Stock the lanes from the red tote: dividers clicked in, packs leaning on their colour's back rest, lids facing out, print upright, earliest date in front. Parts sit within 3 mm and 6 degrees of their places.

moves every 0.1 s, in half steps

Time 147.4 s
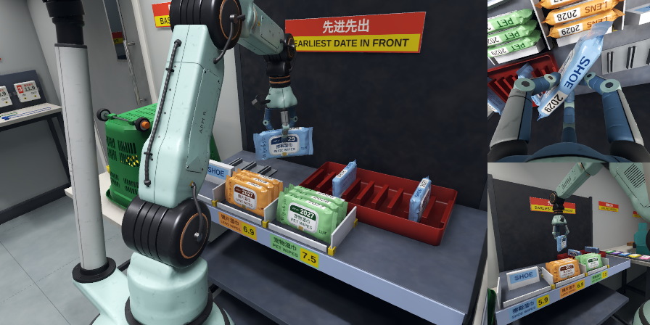C525 R520587481502600498493502600023t500478647i516511646m485510646e484502406

R384498543502544504500
R383500544501544502500
R382500542503544501500
R382500542503544501500
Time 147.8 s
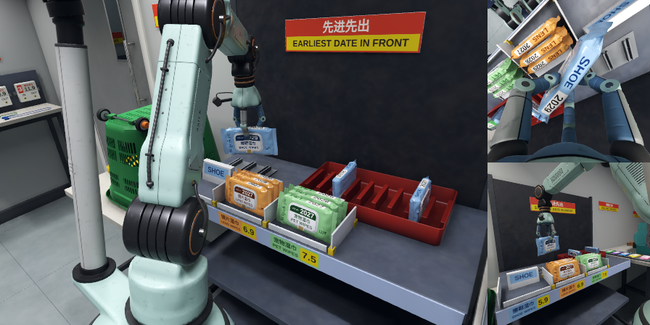C525 R494587491502600499525500597023t500478647i516511646m485510646e478501408

R383500541503542501500
R383502544503544501500
R388512541502542504500
R400530534502538504500
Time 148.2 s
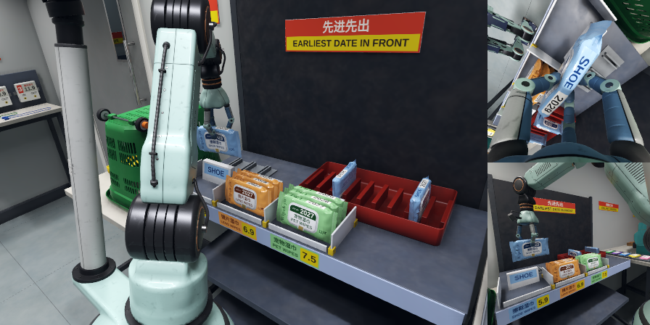C525 R472588499501600500551499586023t500478647i516511646m485510646e471503415

R429554525503526501500
R460574515502514499500
R486574508501506502500
R496564502
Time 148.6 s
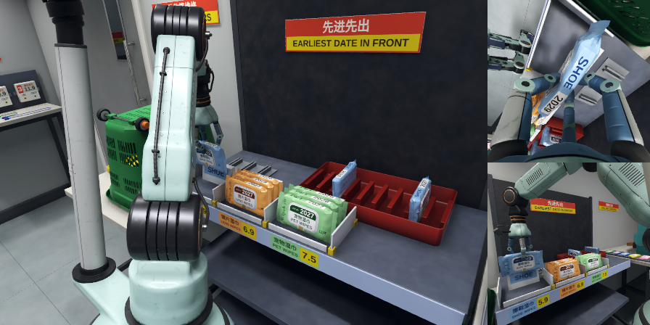C525 R462604503501600501562499578023t500478647i516511646m485510646e468507422

R502542499
R502524499500500500500
R500510500
R500504500
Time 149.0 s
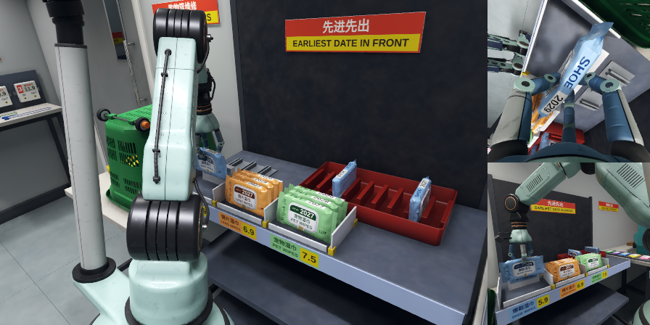C525 R462609503501600501562499578023t500478647i516511646m485510646e468509424

hold
R500500500
hold
hold
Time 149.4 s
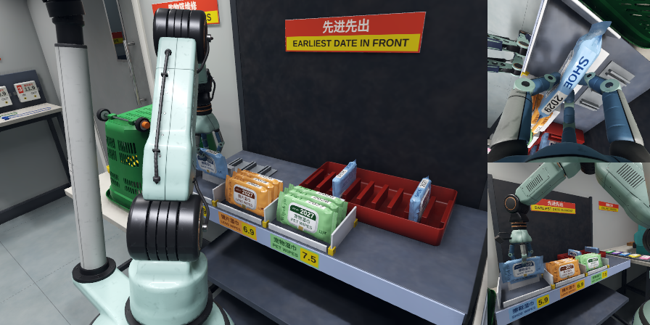C525 R462609503501600501562499578023t500478647i516511646m485510646e468509424

hold
R500512500499500503500
R500528500496498505500
R500544500492496507500
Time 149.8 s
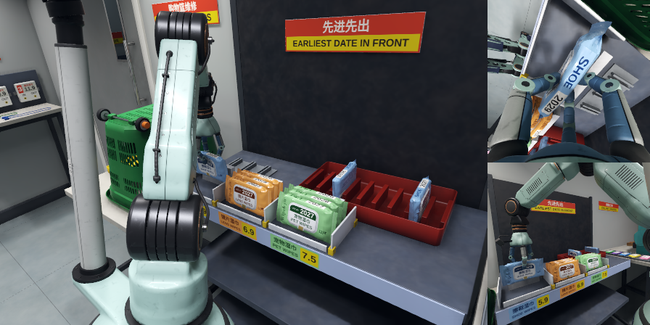C525 R461612503499600499562501579023t500478647i516511646m485510646e468510425

R499550503492496507500
R502542504
R503526505
R502514504
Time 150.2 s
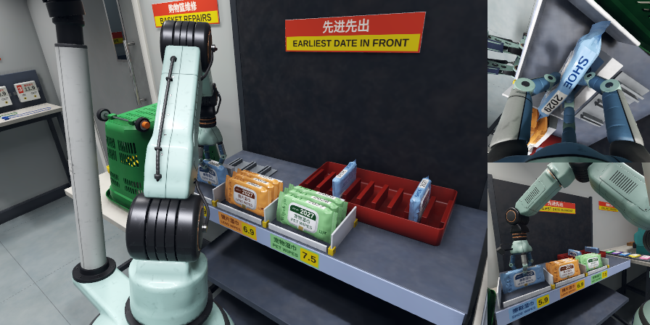C525 R462621503496600496560506580023t500478647i516511646m485510646e469514431

R501508502
R499504498t500500499i503500500m497501500
Rt500495499i507503500m492504500
R498502496t500492499i510505500m488506500
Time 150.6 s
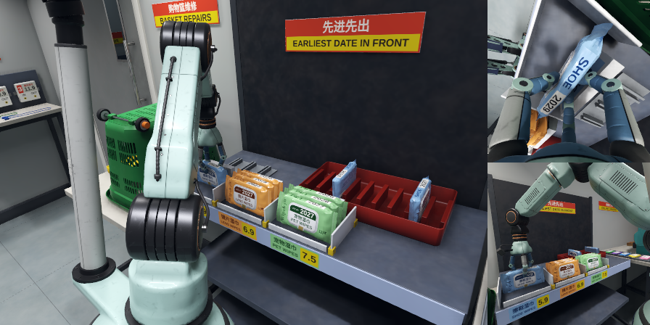C525 R461622503497600496560505580028t500475647i519511646m483510645e469515431

R498500496t500492499i510505500m488507501
R498498496505502497500i509504501m489507502
R498494496511502492500t500498500i505502500m492506501
R499484498519502485500i501500501m494505501
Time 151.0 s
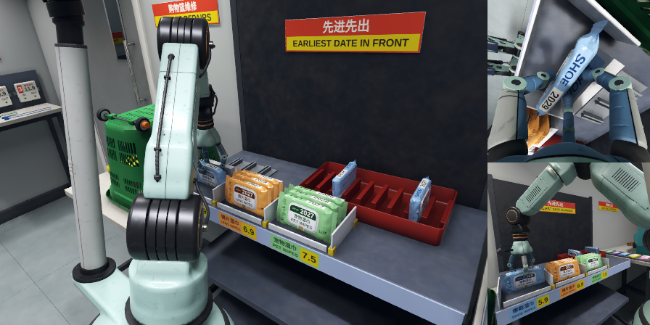C525 R461621503501600502561498579049t500469646i528516646m471516647e468513429

R502474504523504480500i499500500m499502500
R505472504525502479500m502499500
R506474506525500479500m503498500
R505480509523500480500m503498500
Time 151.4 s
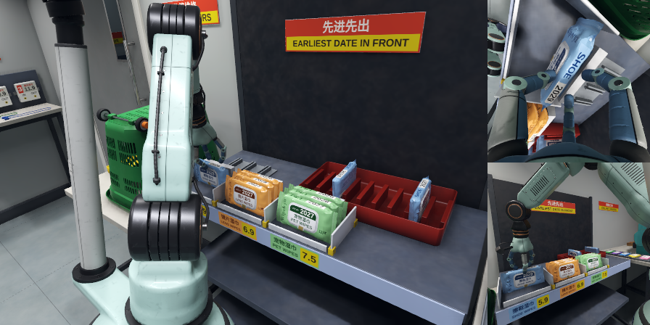C525 R462615504516597520560474576047t500469646i527516647m472516647e466507421

R508486511521500484500
R510492515513500491500
R512498514
R508502510
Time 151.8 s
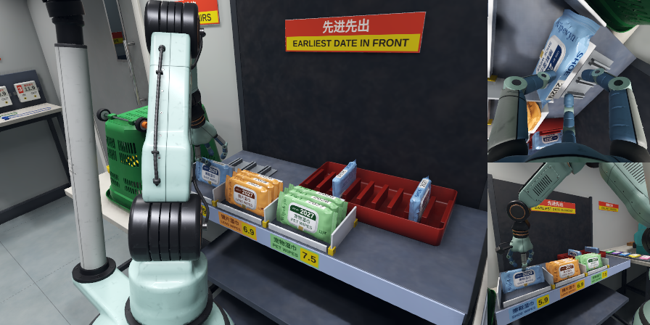C525 R465614507522594528558465573046t500469646i527516647m473516647e465505419

hold
R498500496
R492498490
R492500490
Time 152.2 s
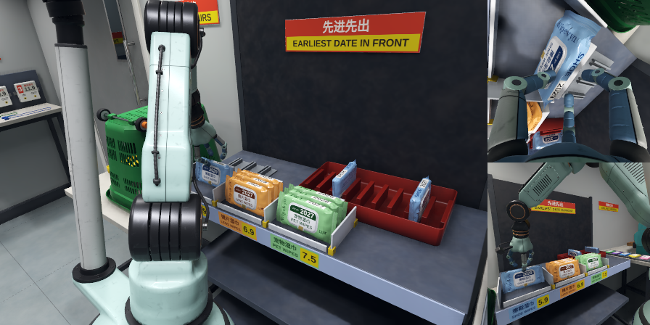C525 R464613506522594528558465573046t500469646i527516647m473516647e465505419

R493500492
hold
R499500498
hold
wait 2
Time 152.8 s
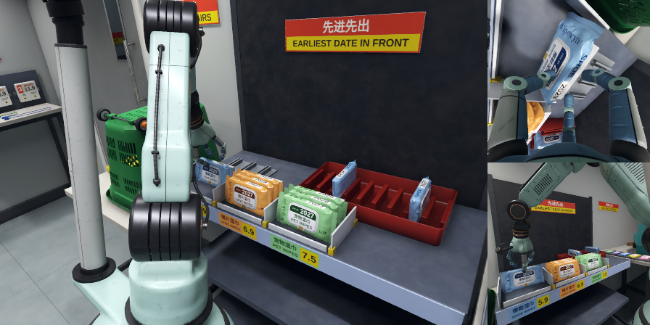C525 R463614506522594528558465573046t500469646i527516647m473516647e465505418

R500484500
R502466499
R513452495498506501500
R531450490496514502500m501499500
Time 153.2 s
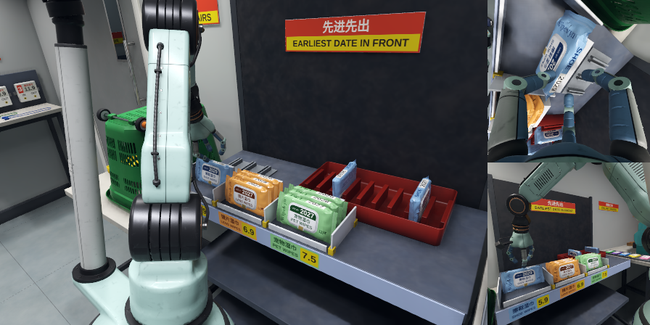C525 R464607505522594527559465573046t500469646i527516647m473516647e466503415

R560466481496526505500t500505499i493496498m507496498
R588486472494536506500t500502500i498499500m502499500
R606496469494544506500t500507498i491495497m509495497
R616500466493548508500t500499501i502501501m498501501
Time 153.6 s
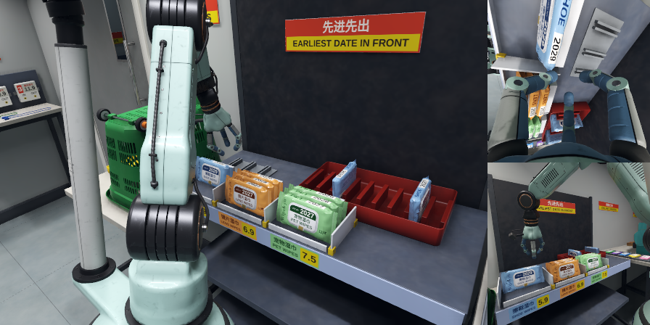C525 R482603500524596518577471556038t500472646i523514646m477513646e471501412

R618500462494550510500i502501501
R620500461496550509500t500497501
R618500462496548509500
R617500463496548509500
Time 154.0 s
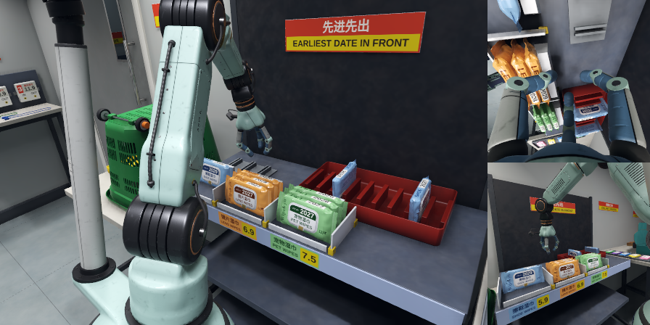C525 R508603491520598506595479525041t500471647i525514647m476514647e478502411

R618500462499550510500
R618500462499550510500
R620500461500550509500
R618500462500548509500
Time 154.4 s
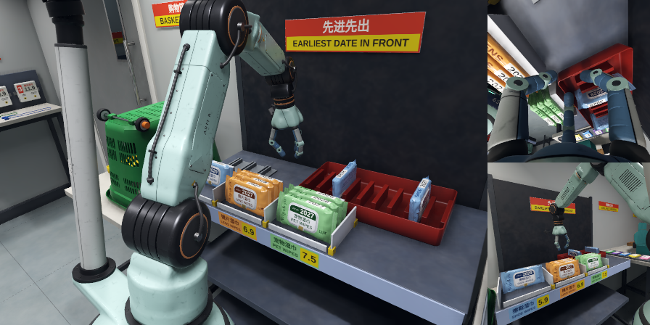C525 R534603482512599499598488487042t500471646i525515647m475514647e488506412

R618500462502548508500
R618500462503548510500
R611500464505546509500
R601504467504542507500
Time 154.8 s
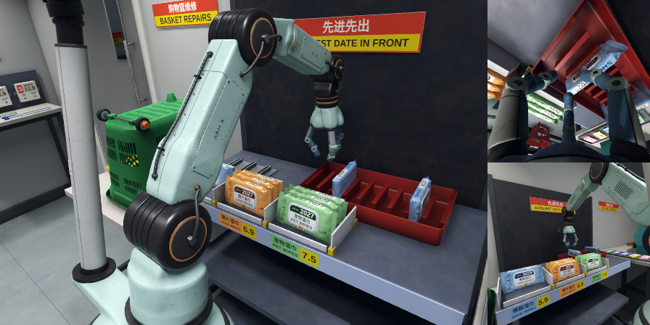C525 R559603473504600499588496453042t500471646i525515647m475514647e501512413

R575510475503532505500
R550518484502520504500
R523518492502510499500
R505516497
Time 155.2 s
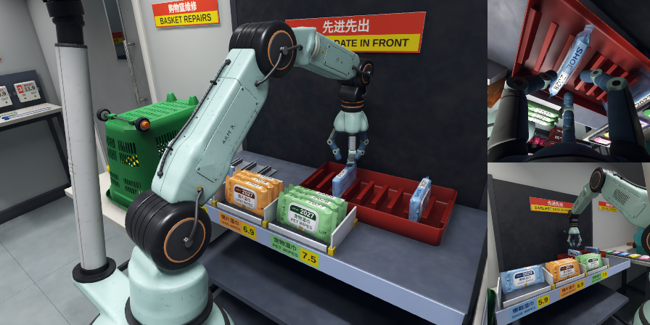C525 R571606469501600500579500438042t500471646i525515647m475514647e508517414

R500510500
hold
hold
R498500501
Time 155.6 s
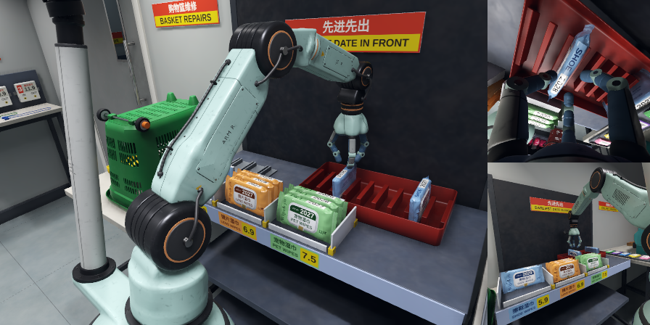C525 R571607469501600500579499438042t500471646i525515647m475514647e508518414

hold
hold
R497512499495500496500
R496524500493500492500
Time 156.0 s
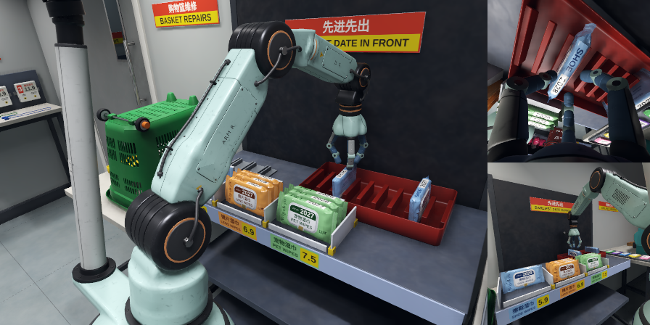C525 R571609469503600498579496438042t500471646i525515647m475514647e508518414

R496536500494500494500
R499542498
R501544497499502498500
R502542499
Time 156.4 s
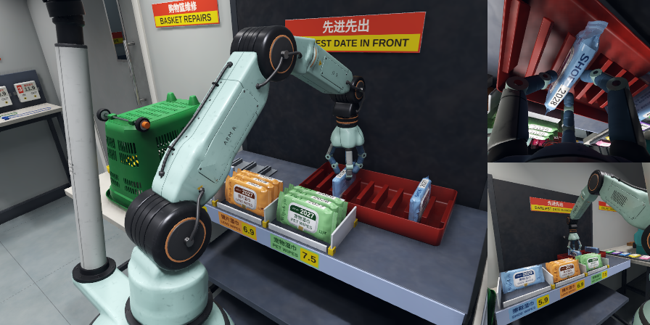C525 R570618469506600496578493438042t500471646i525515647m475514647e508519416

R502530499
R502518499t500505500i496498500m503498500
R500510500t500506498i492495497m508495497
R500506500t500504500i497498500m503498500
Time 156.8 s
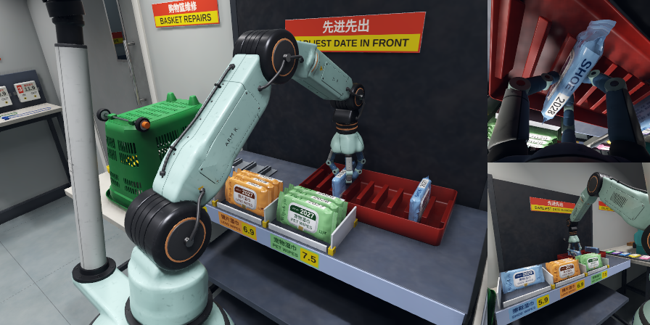C525 R571622469506600496578493438033t500475646i521512646m479512646e510521417

Rt500507498i491494496m510494496
Rt500513495i485491492m516491492
Rt500516494i481489490m520489490
Rt500510496i489493495m511493495
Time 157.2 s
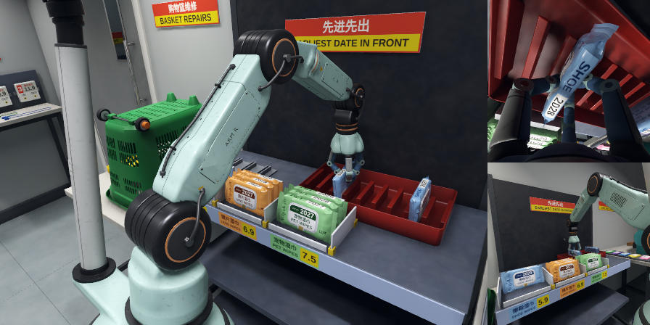C525 R571622469506600496578493438010t500483644i509507641m491507641e510521417

Rt500504499i497498500m502497500
R500496500t500501500i502500502m497499502
R500480500t500500501i503500502m496500502
R500458500i503500502m497500502
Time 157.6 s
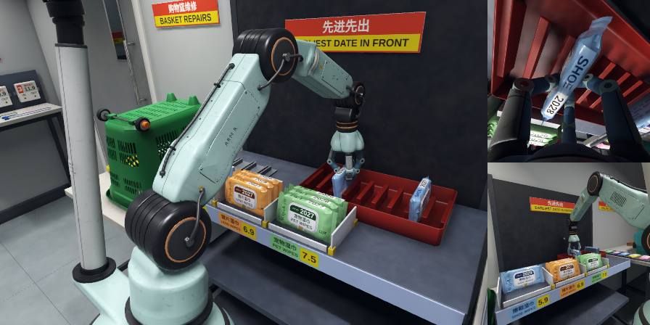C525 R571619469506600496578493438017t500480646i512509644m488508644e509521417

R499426498t500501500i503500502m497500502
R499400498
R500392500t500502500i503500501m497500501
R494400501500496500500t500502500
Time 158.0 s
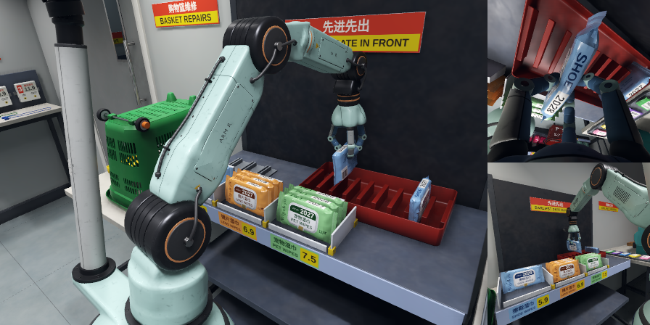C525 R571598469506600497578493438021t500479647i514510645m486510645e505515413

R472418506500488500500t500502500
R443442513499478503500
R411468521499466503500
R390486528501456502500
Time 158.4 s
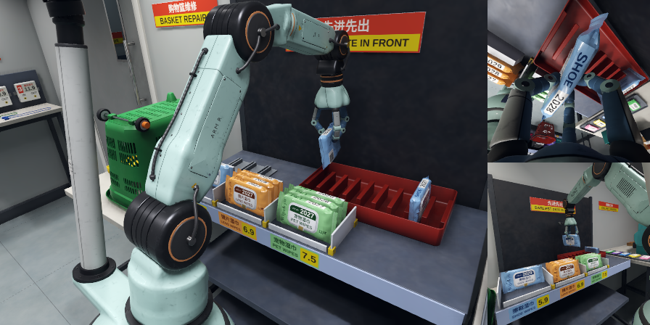C525 R556587472506600498589494455022t500479647i515510646m485510646e497509410

R379496530501452502500
R379500530499452503500
R379500530499452503500
R379500530499452503500
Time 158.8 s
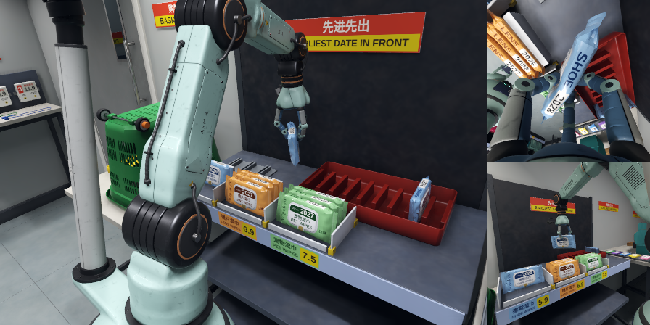C525 R529587479506600499599494490023t500479647i515510646m485510646e486502406

R377500529500452504500
R379500530500452504500
R379500530500452504500
R379500530499452503500
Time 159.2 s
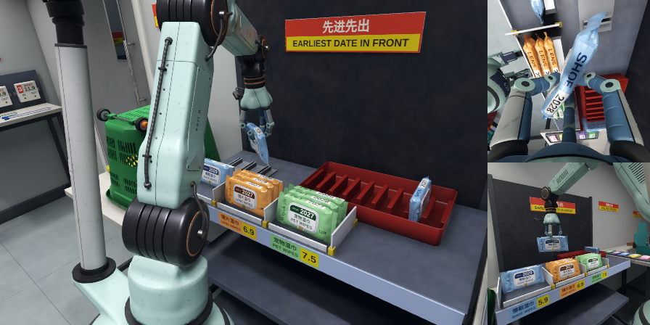C525 R503587486504600501596496527023t500479647i515510646m485510646e479500405

R379500530499452503500m499499500
R379500530500452504500
R378500531500452504500
R382504531499454503500
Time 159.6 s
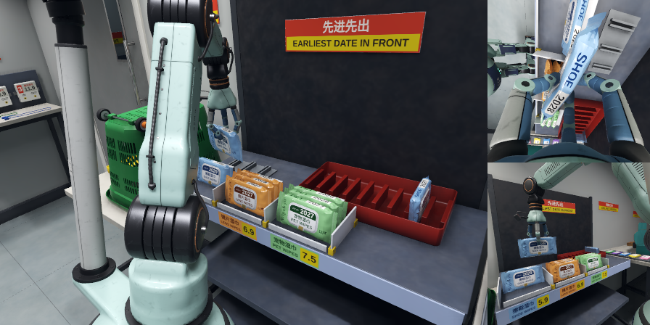C525 R476587493503600501580497559023t500479647i515510646m484510646e473500407

R390516528499456503500
R403534526497460504500
R436560517499474503500
R466578509501486502500
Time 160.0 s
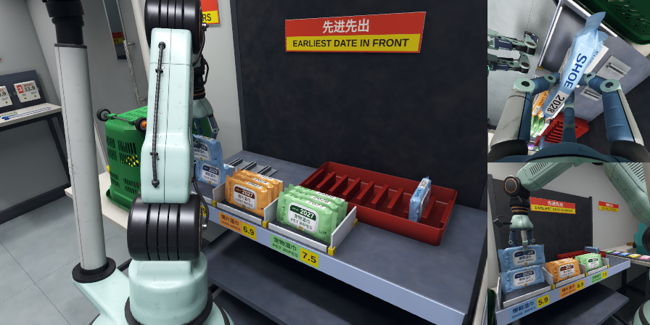C525 R459595497502600501564498577023t500479647i515510646m484510646e468503415

R488572502
R498556501
R502536499
R502520499
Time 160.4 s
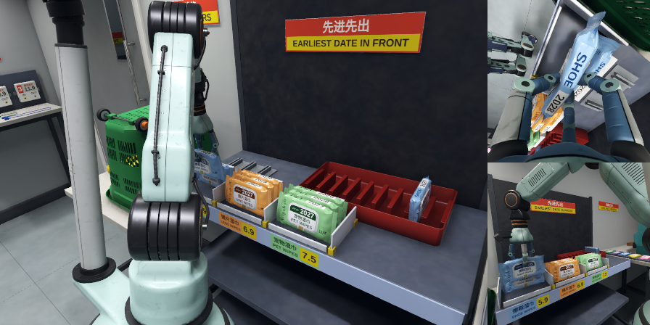C525 R457608497501600501562498578023t500479647i515510646m484510646e467506420

R500510500
hold
R500502500
hold
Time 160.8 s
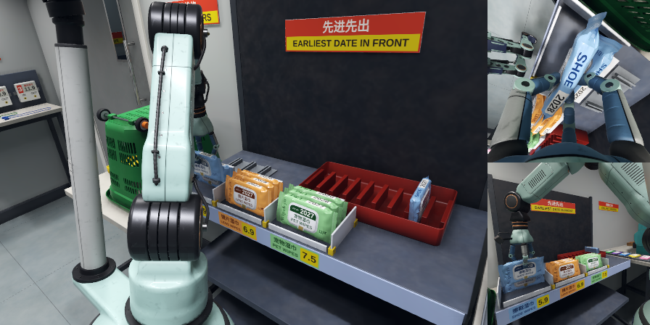C525 R457609497501600501562498578023t500479647i515510646m484510646e467506420

hold
hold
hold
R500512500496502502500
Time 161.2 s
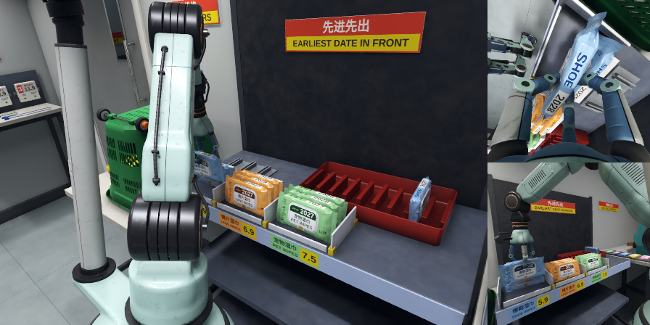C525 R457609497501600501562499578023t500479647i515510646m484510646e467506420

R500526500493506504500
R502542499492508507500
R502552499492508507500
R503544501496506505500
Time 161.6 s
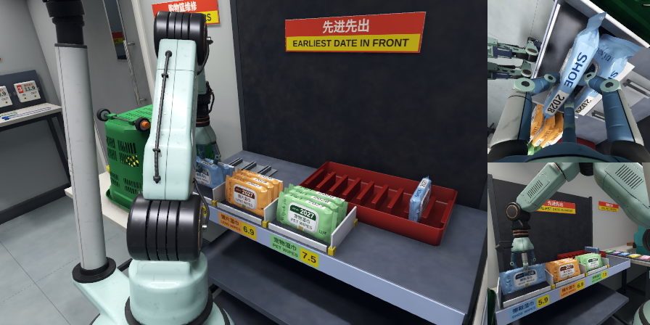C525 R458619497497600495567506574023t500478647i515510646m484510646e468510426

R504528503
R503516501
R501508502t500501499i501500500
R500502500t500499500i504501501m497501501
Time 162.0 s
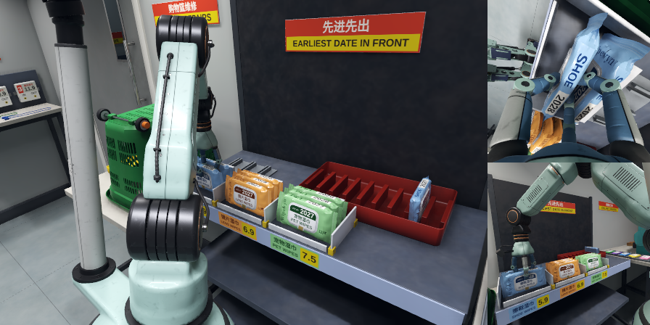C525 R458622498496600495567506574023t500478647i515510646m484510646e468512428

R499500498t500494500i508504501m492503501
R498498496t500492500i511505501m490505501
R498498496t500492499i510505500m490505500
R496496497506496494500i508505500
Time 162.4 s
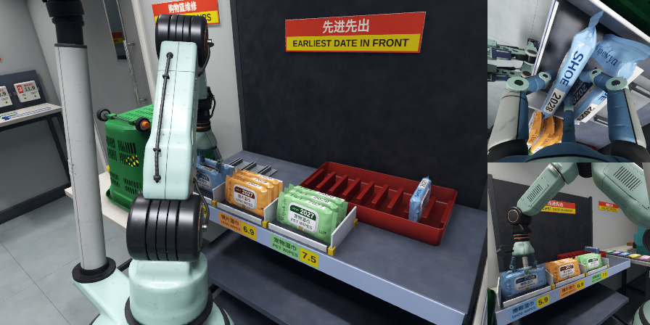C525 R458622497497600496567505574043t500470647i525514646m475515647e468511427

R496494497512494489500t500498500i506504501m497501500
R499484498518492483500i504503501
R505474504523492480500
R506472506525496479500i499500500
